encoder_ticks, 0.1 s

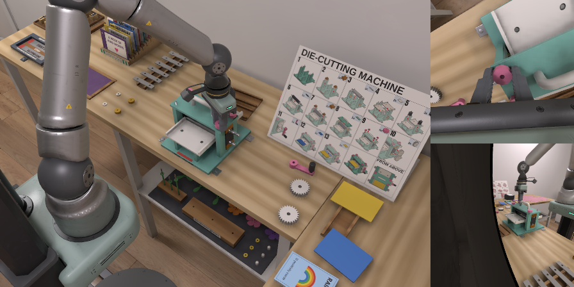R joints -28 28 -48 120 30 44 162, 459 -91 146, 0 0 -100, 36 93 0, 26. Torso joints 530. Camera -168 -634 981, 50 45 -74, 63 -78 -5
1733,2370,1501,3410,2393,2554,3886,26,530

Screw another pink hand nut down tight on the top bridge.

1762,2356,1536,3410,2364,2546,3766,36,530
